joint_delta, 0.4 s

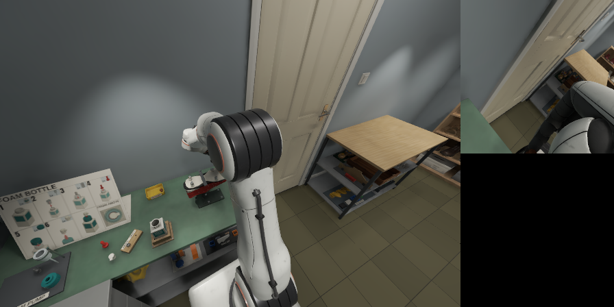R joints 0 16 111 -68 64 89, 600 -141 212, 0 -6 -100, 25 -97 6, 1, tips 21 50 176, 23 81 178, 10 64 89, -14 61 79, -31 59 72. Torso joints 559. Base. Camera 16 117 835, 67 -36 -65, -47 -88 0

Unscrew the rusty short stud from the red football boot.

R564428588564233323499t502519494i503483494m500499500r500500500l501500501 B500500500
